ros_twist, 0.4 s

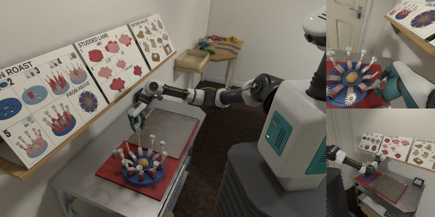R 479 -435 193, -4 22 -97, 87 49 8, 12, tips 15 28 125, 15 64 126, 6 45 63, -10 42 56, -22 41 51. Base. Camera 468 443 884, -11 -83 -54, -99 11 3

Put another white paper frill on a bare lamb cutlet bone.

twist: {linear: {x: 0.001, y: 0.002, z: -0.024}, angular: {x: 0.01, y: 0.03, z: 0.00}}
gripper: {position: 0.000}
thumb: {thumb_x: 0.000, thumb_y: 0.000, thumb_z: 0.000}
index: {index_x: 0.000, index_y: 0.000, index_z: 0.000}
middle: {middle_x: 0.000, middle_y: 0.000, middle_z: 0.000}
ring: {ring_x: 0.000, ring_y: 0.000, ring_z: 0.000}
little: {little_x: 0.000, little_y: 0.000, little_z: 0.000}
cmd_vel: {linear: {x: 0.000, y: 0.000}, angular: {z: 0.000}}
